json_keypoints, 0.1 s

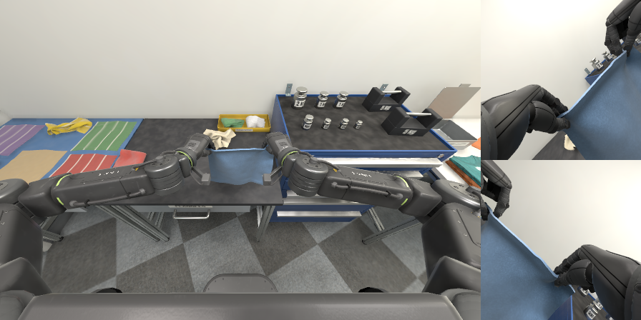R 500 -86 1068, 56 15 -81, 79 21 58, 0, tips 9 37 105, 21 42 106, 6 50 107, -8 36 47, -19 35 43. L 499 99 1061, 53 -19 -83, -80 22 -56, 0, tips 12 -32 106, 22 -41 105, 5 -42 107, -8 -36 47, -18 -35 43. Base. Head 0 50. Camera 130 0 1448, 64 0 -77, 0 -100 0
{"right": {"points": [432.6, -104.9, 1165.7, 491.8, -88.4, 1062.2, 507.6, -84.3, 1073.8], "thumb": [8.8, 37.2, 104.8], "index": [21.0, 42.4, 105.7], "middle": [5.8, 50.2, 106.6], "ring": [-8.4, 36.3, 46.7], "little": [-18.5, 35.2, 42.9]}, "left": {"points": [436.1, 121.2, 1160.5, 491.2, 100.9, 1055.4, 507.2, 96.5, 1066.5], "thumb": [12.0, -31.8, 105.5], "index": [22.4, -41.3, 105.2], "middle": [4.9, -42.3, 106.6], "ring": [-8.5, -35.7, 46.9], "little": [-18.2, -34.6, 42.9]}, "base": [0.0, 0.0, 0.000], "head": [-0.001, 0.874]}

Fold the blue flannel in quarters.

{"right": {"points": [431.4, -104.0, 1160.7, 490.2, -88.1, 1056.8, 506.0, -83.7, 1068.3], "thumb": [14.4, 57.3, 98.4], "index": [17.4, 32.9, 101.8], "middle": [4.9, 40.5, 102.1], "ring": [-8.5, 35.8, 46.9], "little": [-18.0, 34.5, 43.0]}, "left": {"points": [431.3, 117.3, 1160.8, 489.8, 101.9, 1056.8, 505.7, 97.6, 1068.2], "thumb": [14.6, -50.7, 97.8], "index": [17.9, -32.8, 101.4], "middle": [4.4, -32.8, 100.4], "ring": [-9.0, -35.1, 47.4], "little": [-17.7, -33.9, 43.7]}, "head": [0.001, 0.874]}
